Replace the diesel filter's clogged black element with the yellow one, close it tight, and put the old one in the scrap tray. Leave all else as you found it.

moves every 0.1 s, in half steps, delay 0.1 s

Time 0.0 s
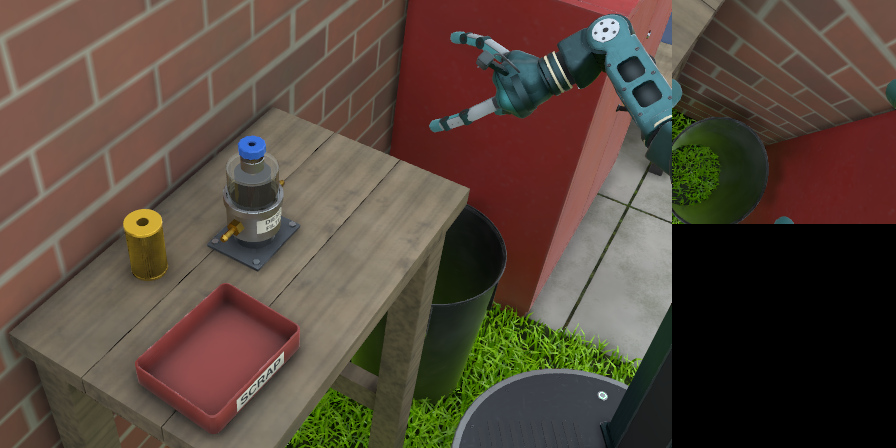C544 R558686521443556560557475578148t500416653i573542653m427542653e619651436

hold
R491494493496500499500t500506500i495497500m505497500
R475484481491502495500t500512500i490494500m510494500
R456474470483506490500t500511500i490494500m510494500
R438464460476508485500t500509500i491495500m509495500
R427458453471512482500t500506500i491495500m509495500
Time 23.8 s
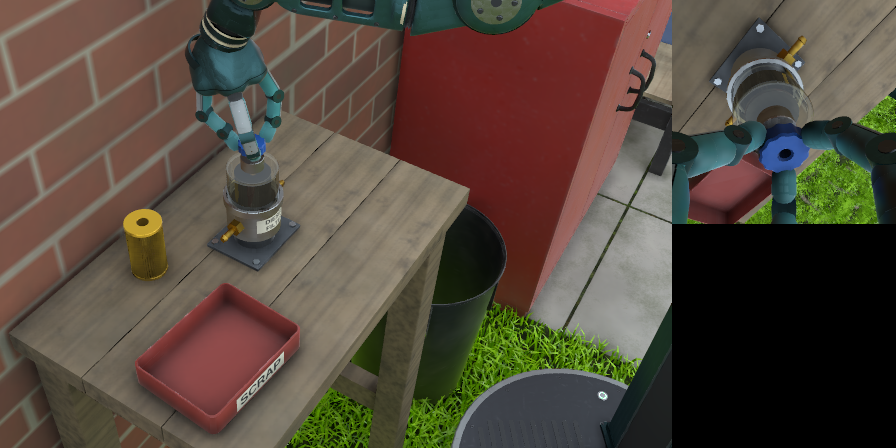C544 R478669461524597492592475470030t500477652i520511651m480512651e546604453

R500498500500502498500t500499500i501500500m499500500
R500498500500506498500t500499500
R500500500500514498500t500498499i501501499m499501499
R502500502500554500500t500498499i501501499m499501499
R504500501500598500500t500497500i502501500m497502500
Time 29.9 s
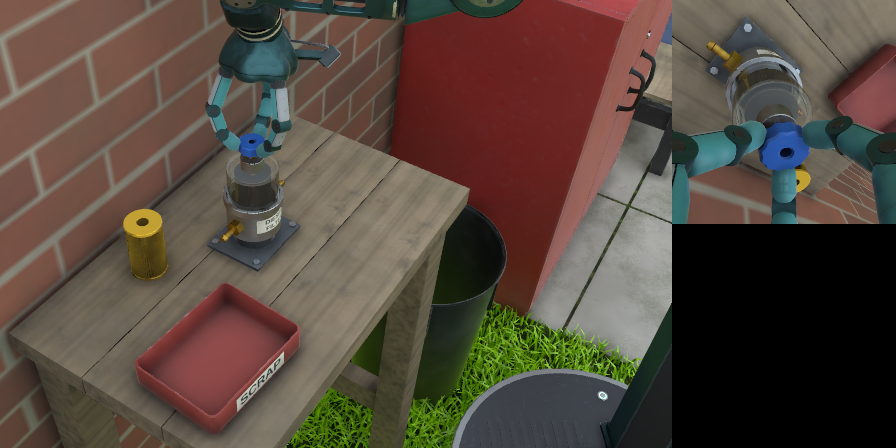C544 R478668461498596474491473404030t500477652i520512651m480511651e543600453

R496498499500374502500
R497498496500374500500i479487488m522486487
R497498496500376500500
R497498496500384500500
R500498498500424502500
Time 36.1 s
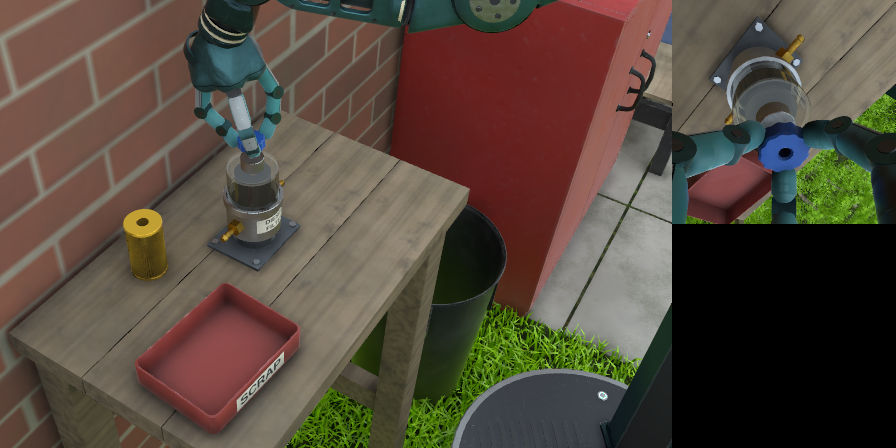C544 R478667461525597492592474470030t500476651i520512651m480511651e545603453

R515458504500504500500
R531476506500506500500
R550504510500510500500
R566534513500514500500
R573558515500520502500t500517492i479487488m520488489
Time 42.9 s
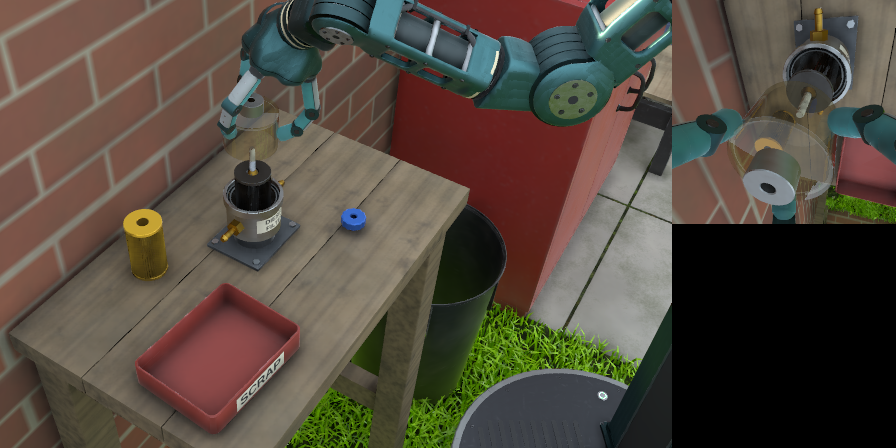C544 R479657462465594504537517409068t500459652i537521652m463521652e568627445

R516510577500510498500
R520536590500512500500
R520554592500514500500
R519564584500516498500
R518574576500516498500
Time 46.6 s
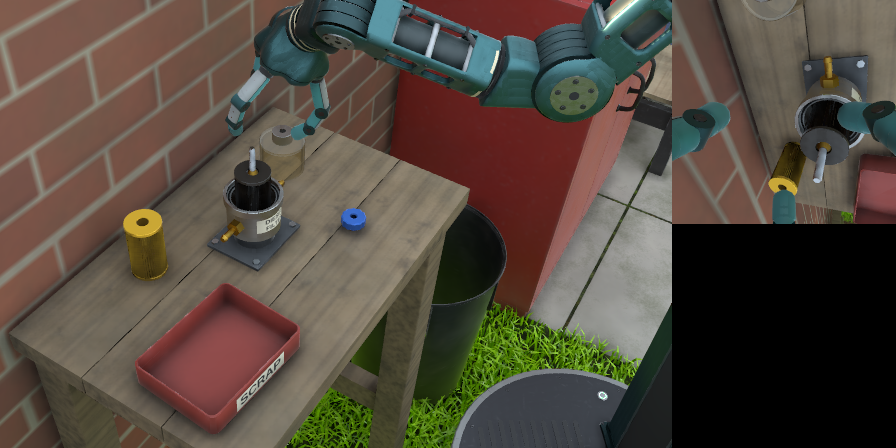C544 R481665471465594506531518407085t500449652i544525652m456525652e571629448

R490514457498492500500
R495546478
R499568494
R500574500
R500564500
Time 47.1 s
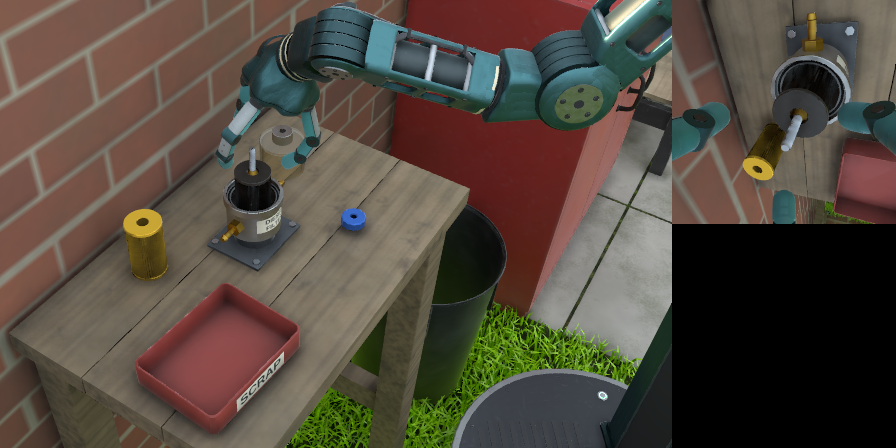C544 R478672461465594504537518409085t500449652i544525652m456525652e571629444

R500546500
R500530500
R500514500
hold
hold
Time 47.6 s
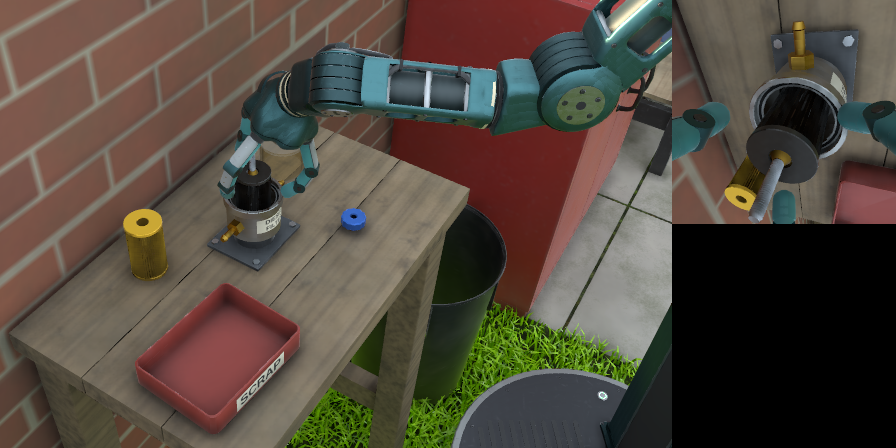C544 R478683461465594504537517409085t500449652i544525652m456525652e571629444

Rt500503500i497499500m502499500
Rt500509500i493496500m507496500
Rt500512500i490494500m510494500
Rt500512500i490494500m510494500
Rt500511500i490494500m510494500
Rt500510500i490494500m510494500
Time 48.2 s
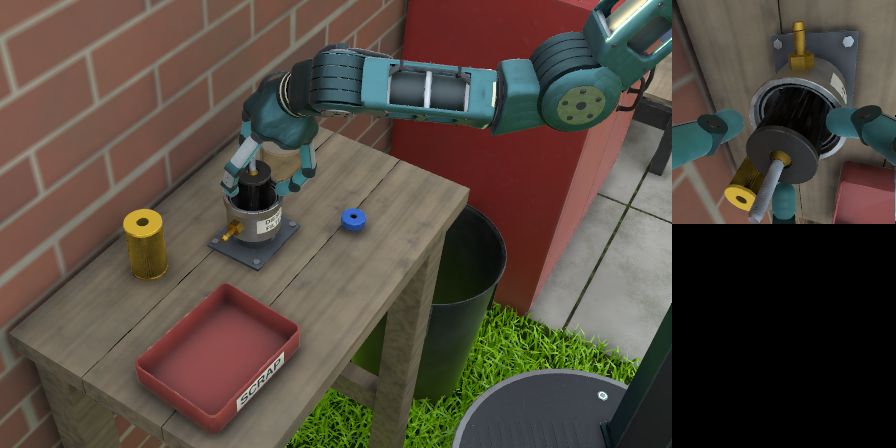C544 R478683461465594504537517409064t500461652i535520652m465520652e571629444

Rt500502500i497498499m504498499
Rt500506498i491495497m508495497
Rt500511496i485491494m514492494
Rt500513495i483490493m516491493
R500494500t500512496m516491494
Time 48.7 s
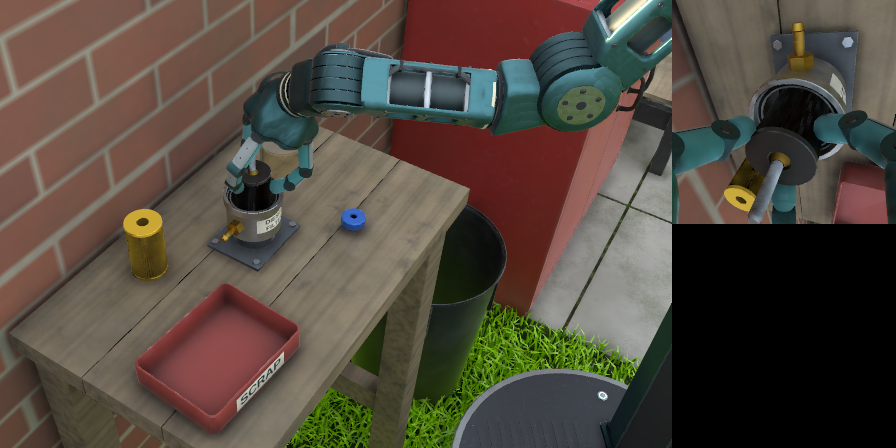C544 R478683461465594504537517409047t500469651i528516652m472516651e571629444

R500474500
R500450500
R498420500
R498398500
R498388500
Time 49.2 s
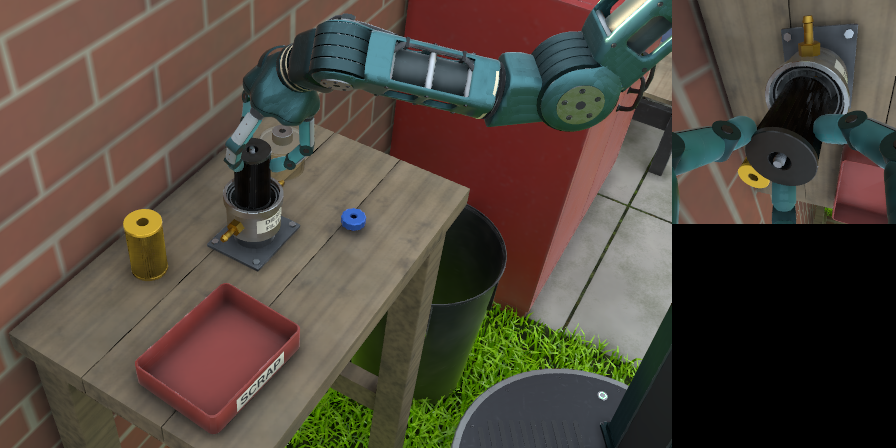C544 R478668461465594504537518409047t500469651i528516652m473516651e570628444

R500392500
R500408498
R499428492500498500500
R498454472500496500500
R497480450500492498500
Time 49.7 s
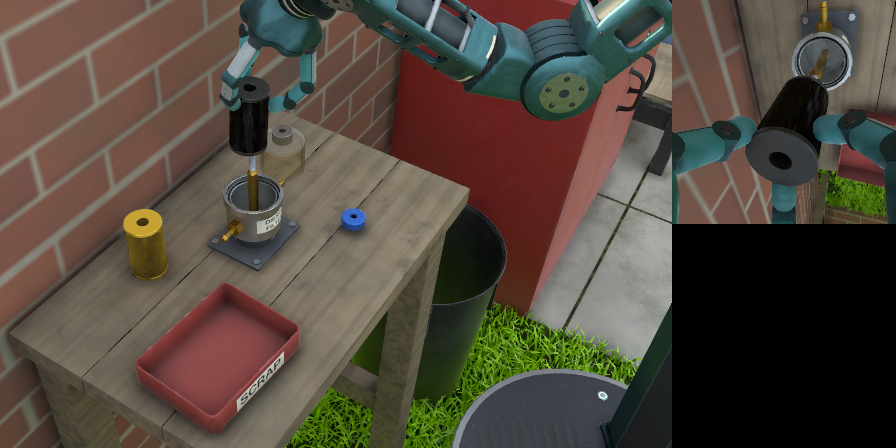C544 R478647460465594503538518409047t500469651i528516652m473516651e565625444

R498506422500488498500
R495524402500484498500
R496540396500480498500
R497548398500478498500
R497554402500478498500
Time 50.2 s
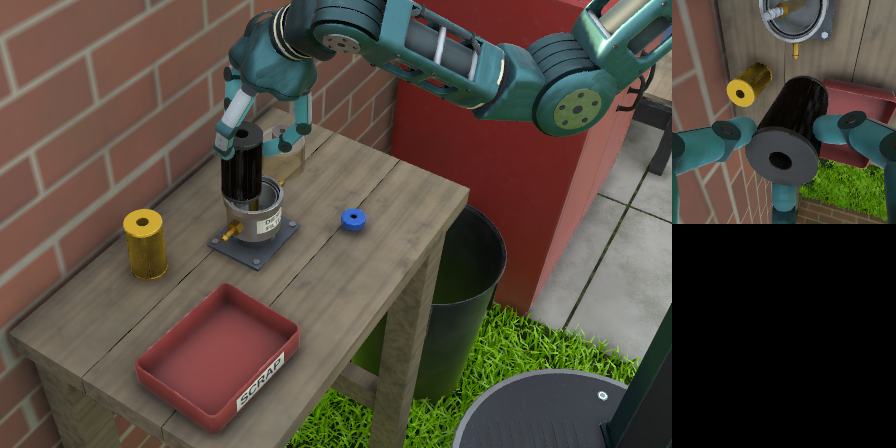C544 R478652437466594499550517415046t500469651i528516652m473516651e566625436

R495556404500478498500
R496560406500478498500
R496562408500480500500
R498564420500482500500
R498562436498486500500
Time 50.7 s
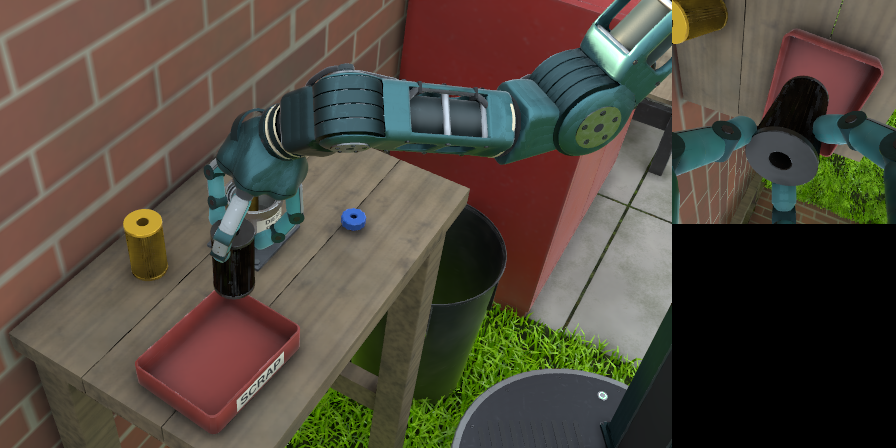C544 R477667412469595493565517426046t500469651i528516651m473516651e567624428

R499552460498492500500
R500538482500496500500
R499520496500498500500
R500506500
hold
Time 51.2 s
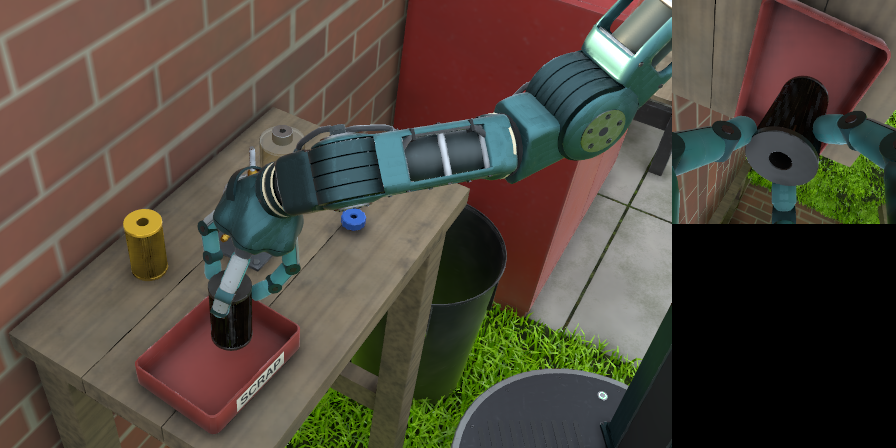C544 R476678405469595491570516430046t500469651i528516651m473516651e567623424

hold
R500510500500500498500
R500524500
R498536500502500498500
R500544500502500498500
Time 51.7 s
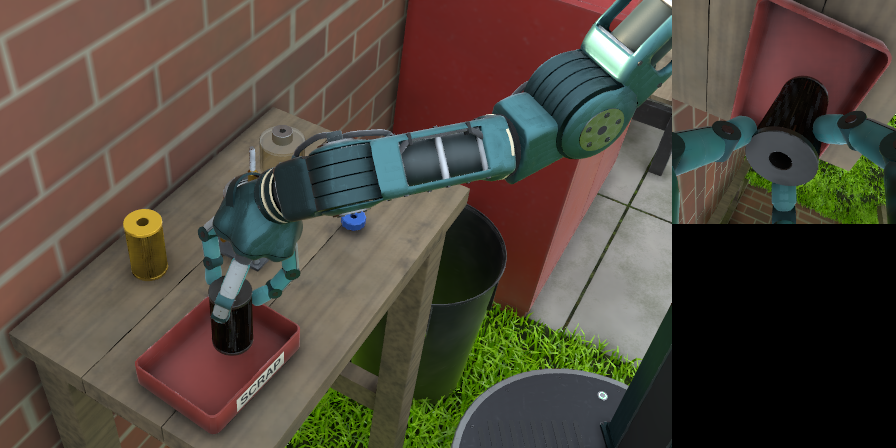C544 R476681405470595491570515430046t500469651i528516651m473516651e566622424

R500542498
R500534498
R500522500
R502516500
R500508502i485490494m515491495
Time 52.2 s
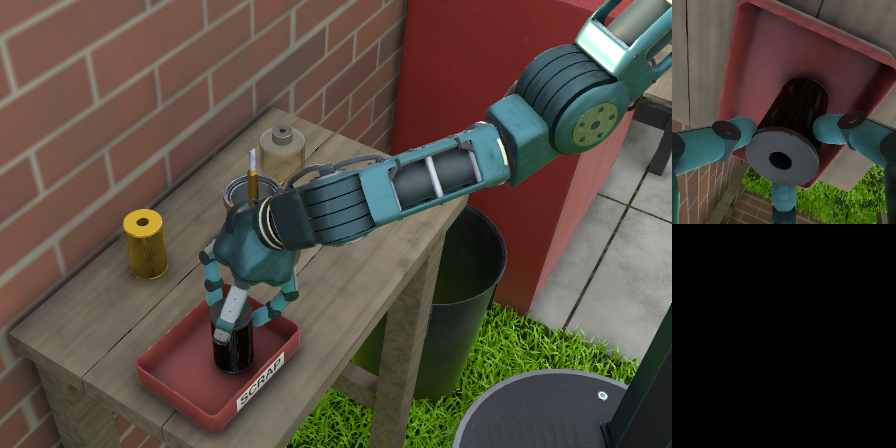C544 R476690405471595492570515430046t500469651i528516651m473516651e564620423

R500502500i485490494
Ri485490494
Ri485490494m515491494
Ri485490494
Ri485490494
Ri485490494e502508502
R500498500i485490494e504520501
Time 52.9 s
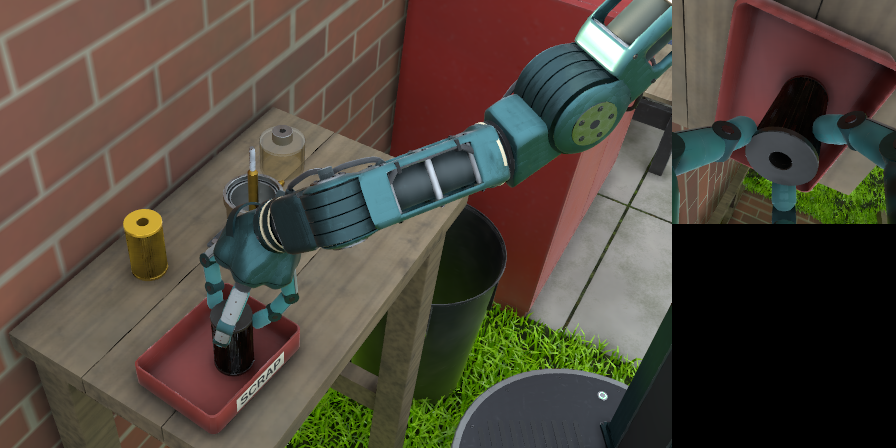C544 R476691405471595492570515430046t500469651i528516652m472516652e563619422

Ri485490494e506530503
Ri485490494e506538503
Ri485490494e506542503
Ri485489494e506546503
Ri485489494e504546503
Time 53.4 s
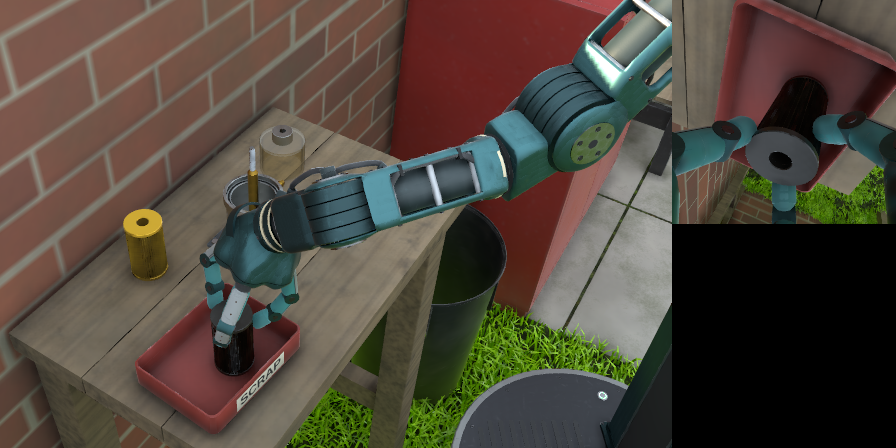C544 R476691405471595492570515430046t500469651i528516652m472516652e565630423

Rt500512496i485489494e502546502
Ri485489494e502544502
Ri485489494m515491494e500542500
Ri485489494m515491494e498540500
Ri485489494m515491494e498536498
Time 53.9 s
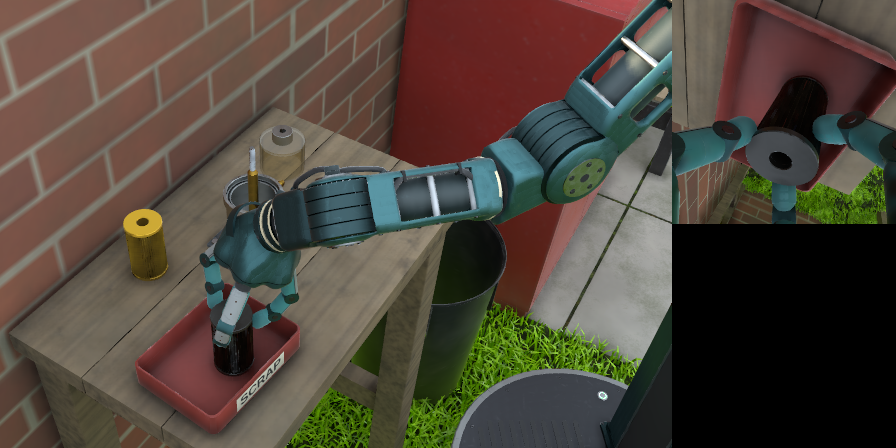C544 R476691405471595492570515430046t500470651i528516652m472516652e566641424

Ri485489494m515491494e496532499
R500500500i485489494m515491494e496526499
Ri485489494m515491494e498520500
Ri485489494m515491494
Ri485489494m515491494
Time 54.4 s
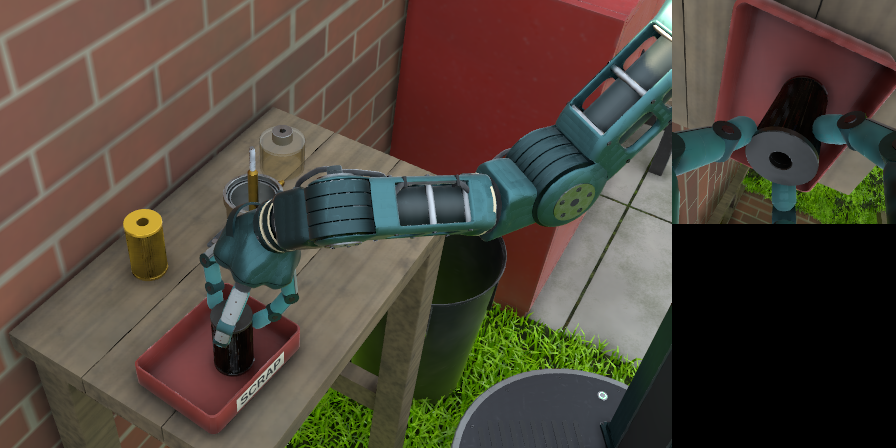C544 R476691405471595492570515430046t500470651i528516652m472516652e565647423

Ri485489494m515491494
Ri485489494m515491494
Ri485489493m515491494
Ri485489493m515491494
Rt500511496i486490494m514491495
R500502500t500505499i493495498m507496498
Rt500499500i500500501m500500501
R500500502i501501500m499500500
R500498502t500499500i501501500m499501500
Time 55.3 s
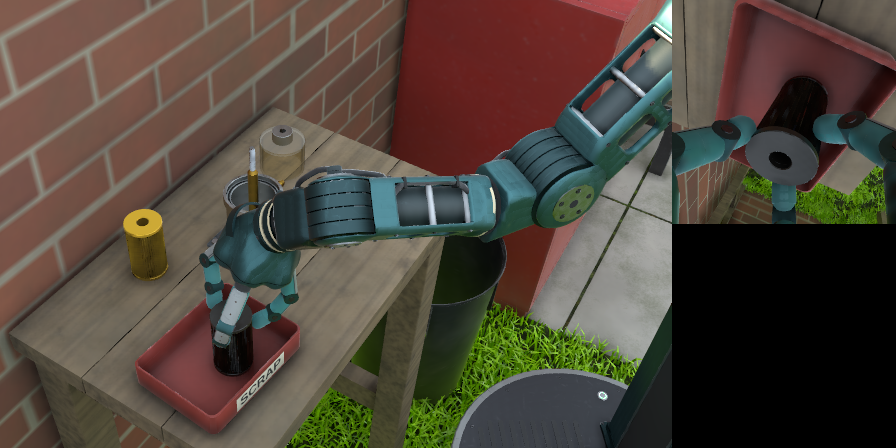C544 R476691405471595492570515430048t500469652i528516652m472516652e565647423

R500494500t500498499i502501499m499501499
R500490500t500497500i503501500m498501500
R500478500t500491500i507504500m493504500
R500464500t500492501
R496456503500498500500t500494501i505503500m494503500
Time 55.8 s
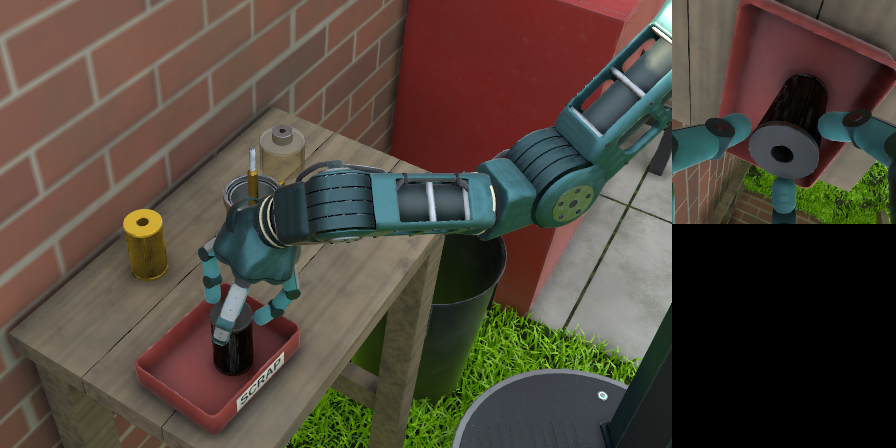C544 R476688405471595492570515430057t500464651i532519652m468518652e565647423

R491458509502496500500
R475462527504492501500t500498500
R458464548508486503500t500499500
R444470566511482505500
R437476575513478506500
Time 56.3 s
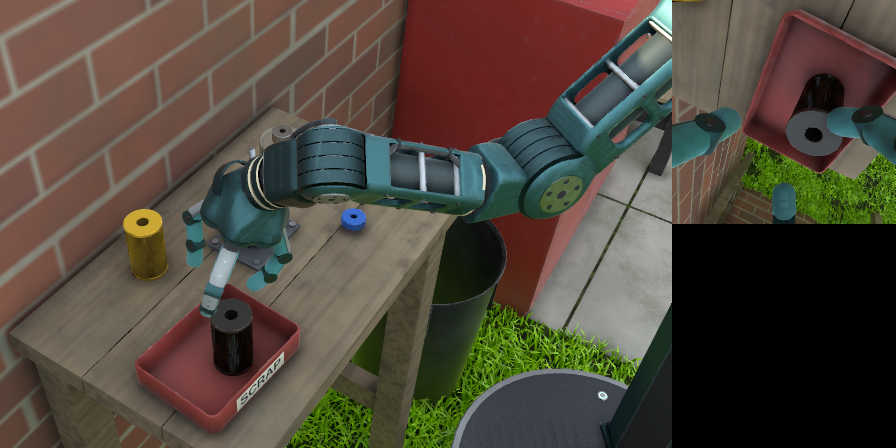C544 R471678410470595493574518435069t500457652i537521652m463521652e561644425

R434482577513474506500
R434486577513472508500
R434492577513474508500
R434500577513476508500
R439508571513478506500
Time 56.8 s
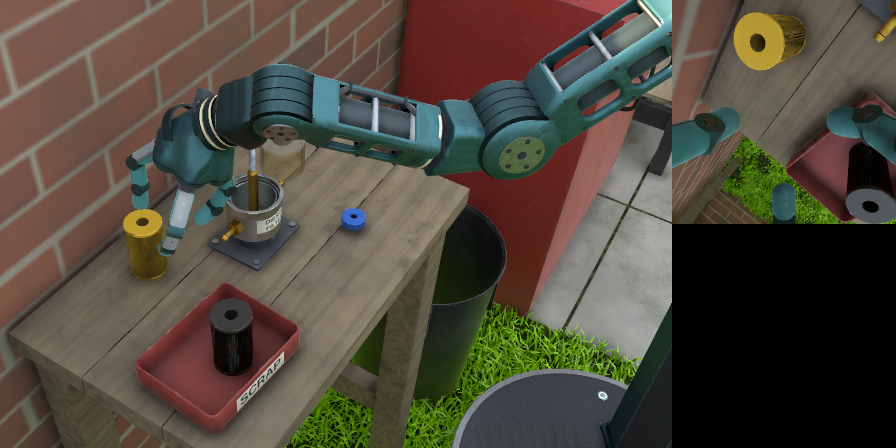C544 R454673430466594497585529456069t500457652i537521652m463521652e552638435

R449518559509482505500
R467526541507488505500
R483530520
R495524505
hold
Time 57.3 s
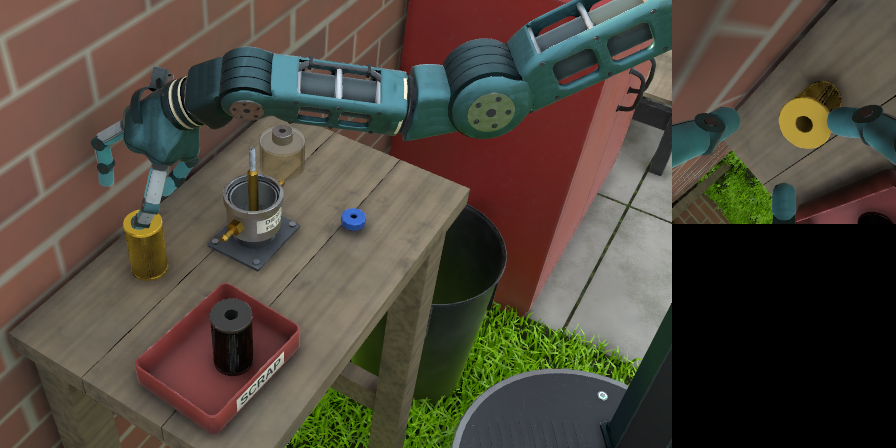C544 R443678443463593500589535470069t500457652i537521652m463521652e546630442

hold
hold
R504520501
R506538501
R506550501
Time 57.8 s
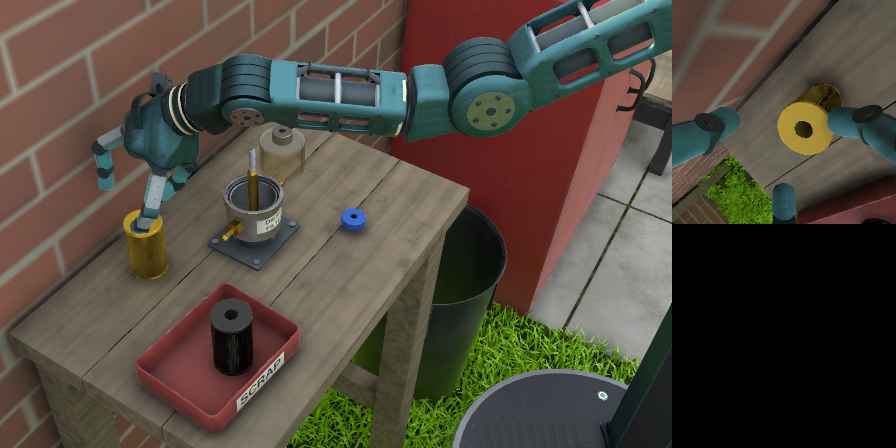C544 R443681443462593500588536470069t500457652i537521652m463521652e546631442

R500548502
R500540500e494496501
R500526500
R500514500
R500502500
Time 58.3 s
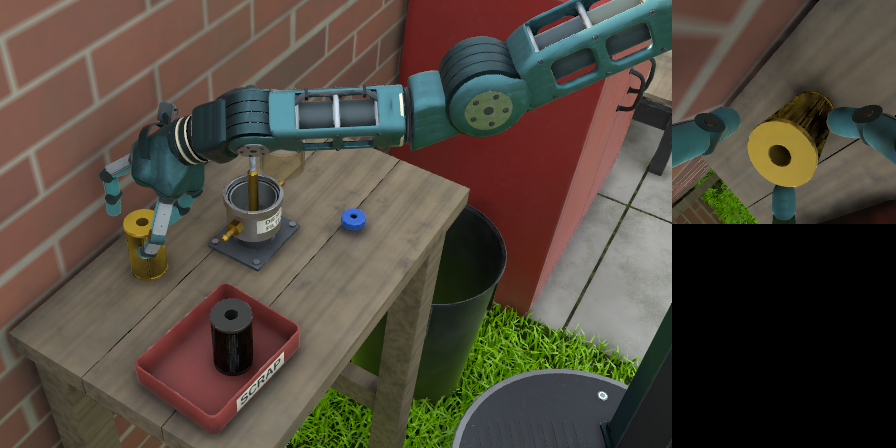C544 R443692443463593500589535470069t500457652i537521652m463521652e545630442

hold
hold
Rt500503500i498499500m502499500
Rt500508500i493496500m507496500
Rt500512500i490494500m510494500
Rt500511500i490494500m510494500
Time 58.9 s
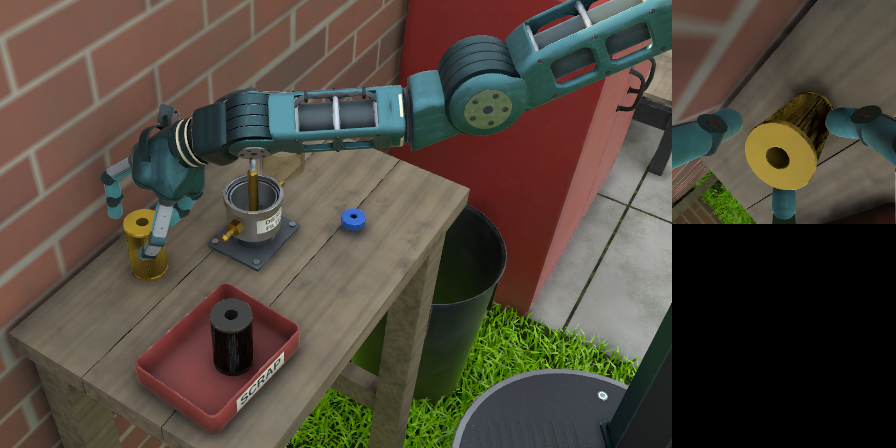C544 R443692443463593500589536470064t500460652i535520652m465520652e545630442

Rt500503499i497498499m503498499
Rt500506498i492495497m508495497
Rt500512496i485491494m515491494
Rt500514495i483490493m517490493
R500496500
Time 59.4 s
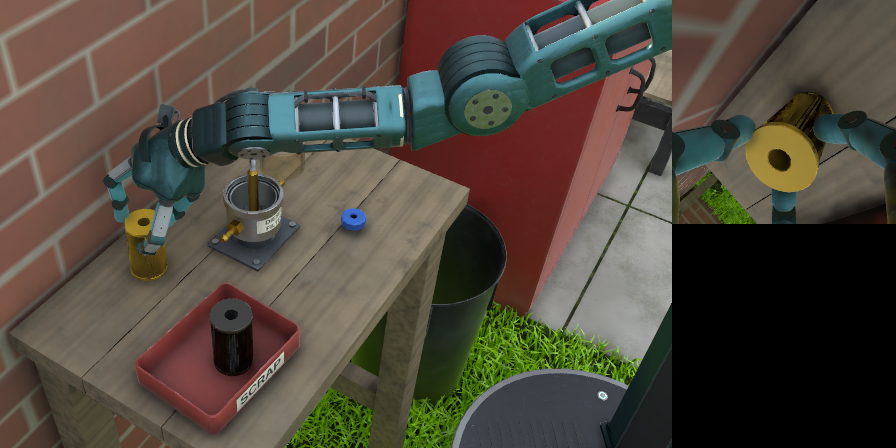C544 R443692443463593500589536470047t500469652i528516652m472516652e545630442

R500478500t500512496
R502456502
R513432506
R528418512500502500500
R541410519500504498500
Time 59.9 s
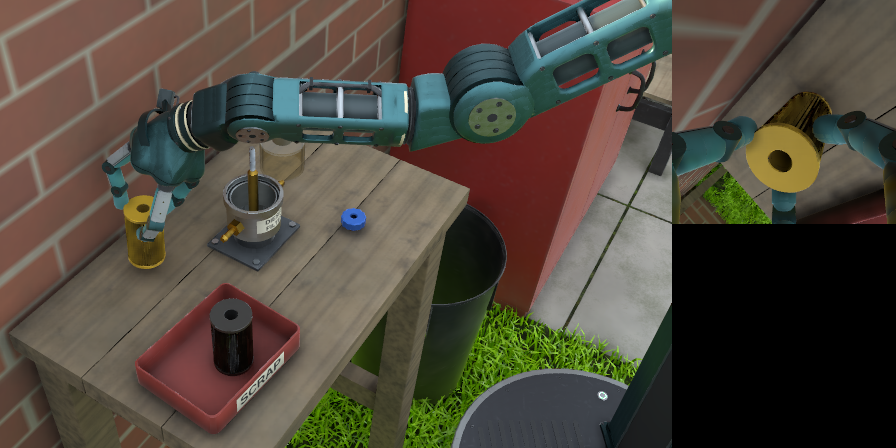C544 R444684444462593500588536470046t500470651i528516652m472516651e547634442

R550410526500506498500
R556412529499508496500
R560418528499508496500
R562418530500508498500
R565422534501506496500
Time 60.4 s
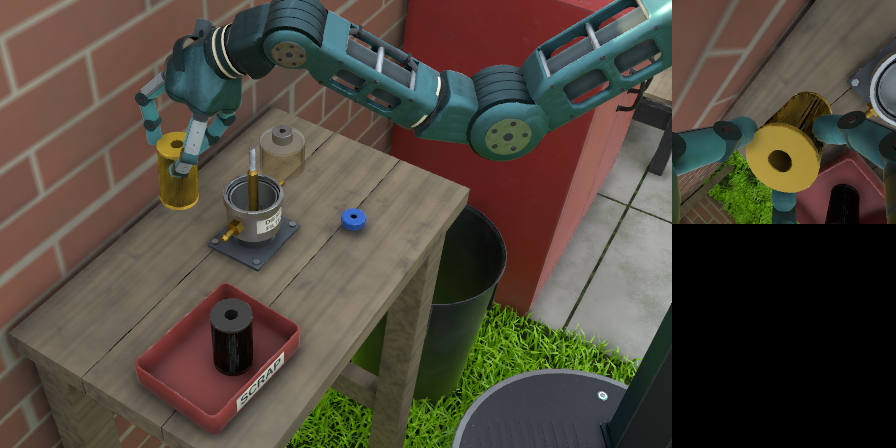C544 R459659451464593501587534465046t500470651i528516652m472516651e554642445

R567428534501506496500
R565438534500506498500
R558460531500506498500
R548480526
R532502516
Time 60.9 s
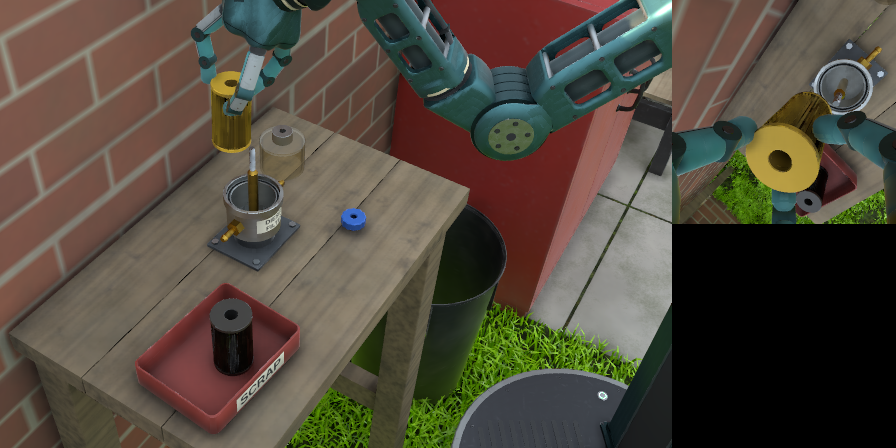C544 R475644459465594503586533461046t500470651i528516652m472516651e557644448

R517516508500502498500
R506516503
hold
hold
hold
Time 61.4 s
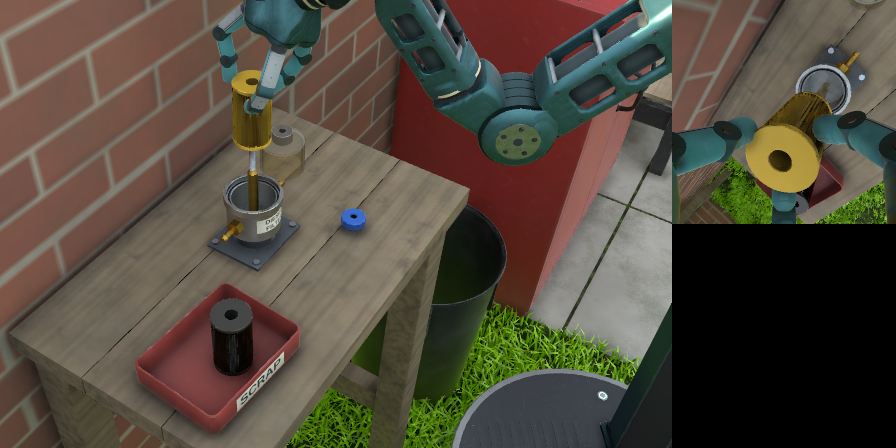C544 R479647461466594504586533460046t500470651i528516652m472516651e559646449

R498506500500500498500
R496514501499500496500
R496532501499500496500
R498548500
R500564500
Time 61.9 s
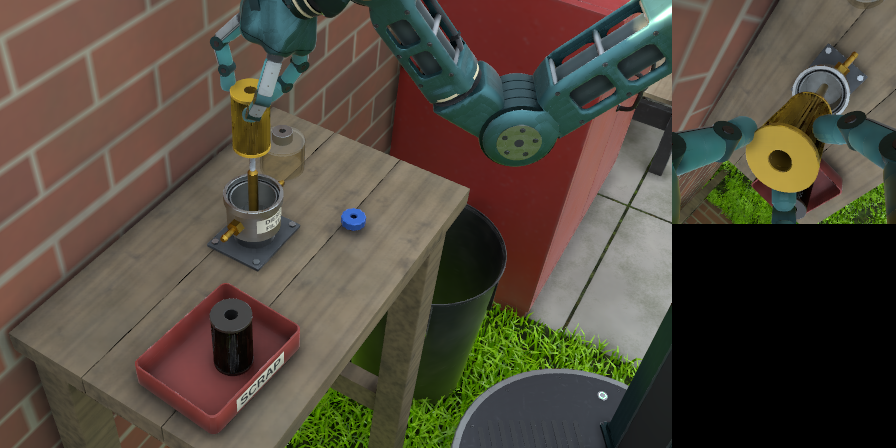C544 R478651461468595503586530460046t500470651i528516652m472516651e559646449

R500568500
R500570500t500511496i483491493m517492493
R500570500i483491493m517492493
R500572500i483491493m517492494
R500570500i483491493m517492494
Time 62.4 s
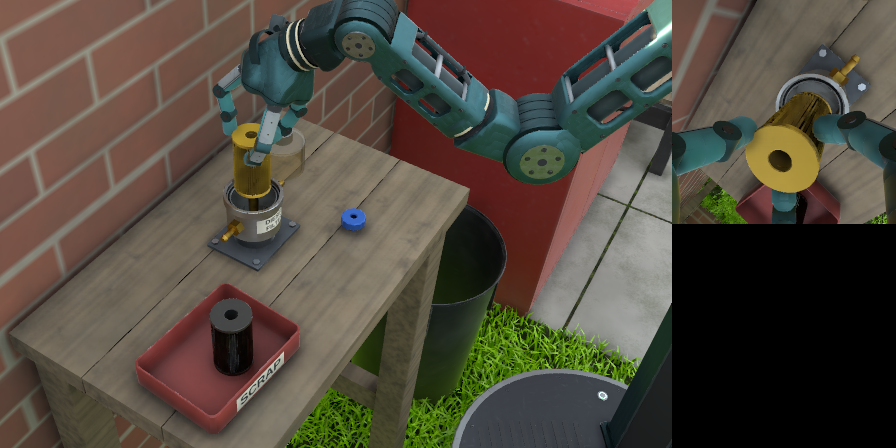C544 R478671461468595503586530460046t500470651i528516652m472516651e569654448

R502560500i483491493m517492494
R502548500i483491493m517492493
R500534500i483491493m517492493
R500524500i483491493m517492493
Ri483491493m517492494
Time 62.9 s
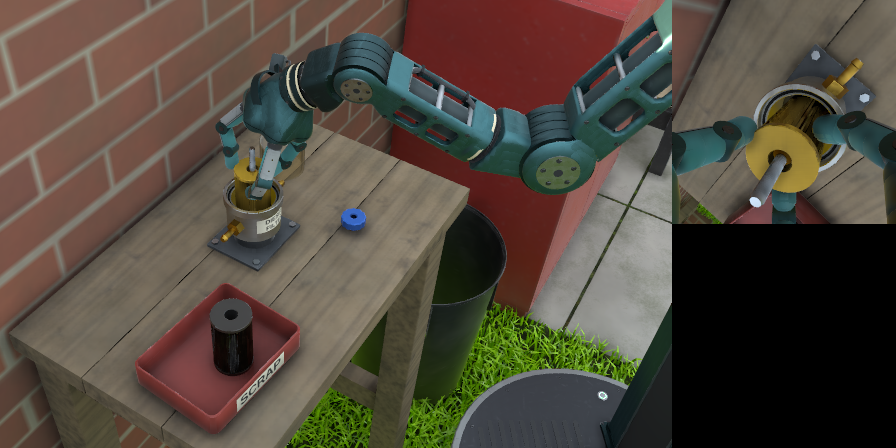C544 R478683461468595503586530460046t500470651i528516652m472516651e573657448

R500502500i482491493m517492494
Ri483492493m517492494
Ri483492493m517492494
Rt500508498i487494496m513494496
Rt500503499i495498499m505498499
R500498500t500499500i501500500m499500500
R500496500t500499500
R500494500t500498500i501501500m499501500
R500490500t500498500i502501500m498501500
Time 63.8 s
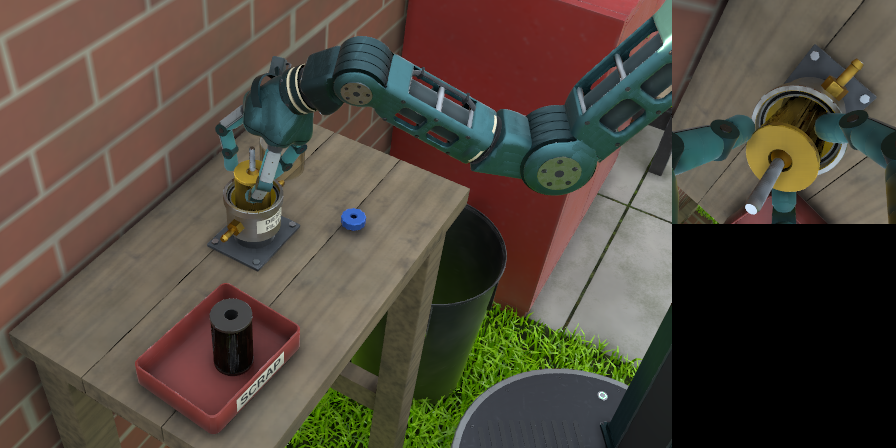C544 R478683461468595503586530460050t500468652i529517652m471517652e573657448

R500484500t500494500i505503500m495503500
R500470500t500488500i510506500m490506500
R500454500t500484500i514508500m486508500
R500440500t500486500i512507500m488507500
R500436502500502498500
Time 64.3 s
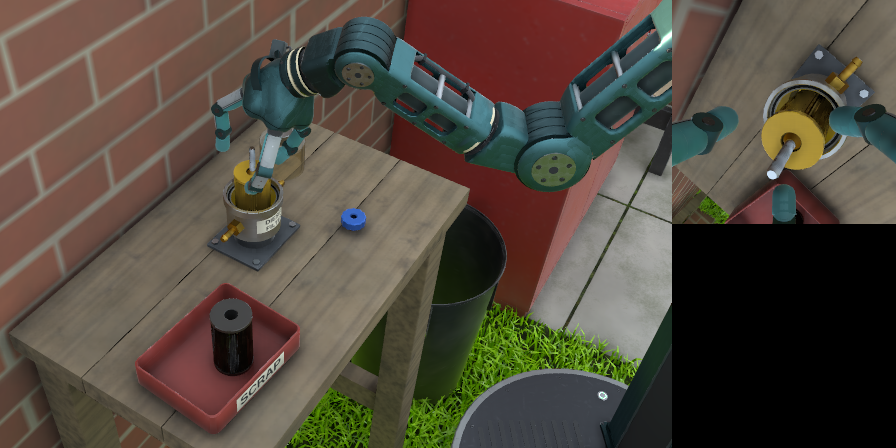C544 R478675461468595503586531460078t500453652i541523652m459524652e571656448

R501446510498506500500
R505462524496512501500
R512480543494522501500
R514490557494532503500
R514502561492536503500
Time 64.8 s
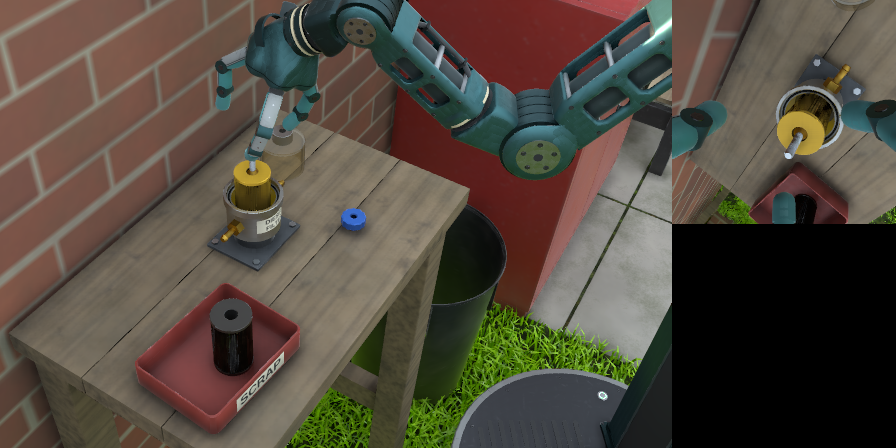C544 R480665467468595504581530449089t500447652i546526652m454526652e567652450

R514508559492536503500
R514512557492536503500
R513514553493538505500
R511516551491538505500
R510518549490538503500
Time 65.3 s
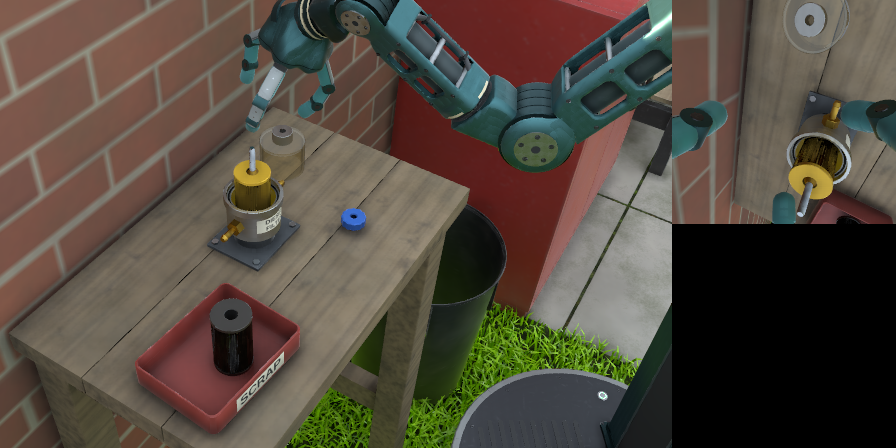C544 R483667482466594508558527423089t500447652i546526652m454526652e568653454

R512520549492536503500
R512524549492536503500
R510530549492536503500
R510536547492536503500
R509542541492534503500
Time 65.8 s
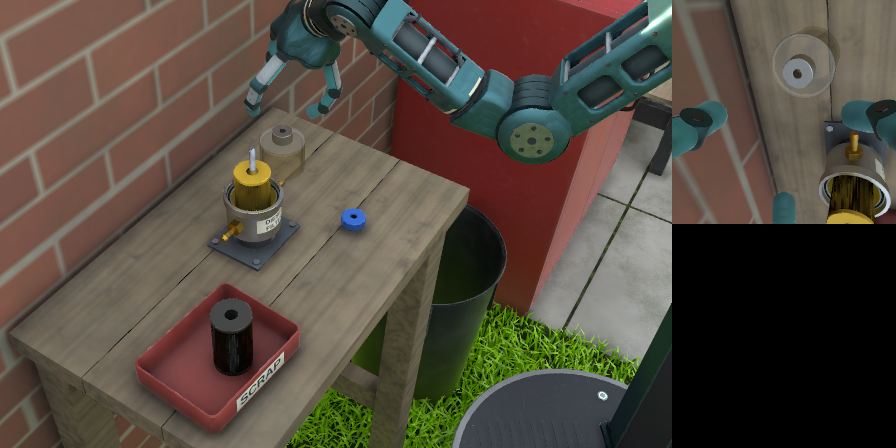C544 R486674495467594511529522407089t500447652i546526652m454526652e568652457

R508546531494530503500
R504542518496520503500
R503536508498512500500
R500520502
R500506500500502500500
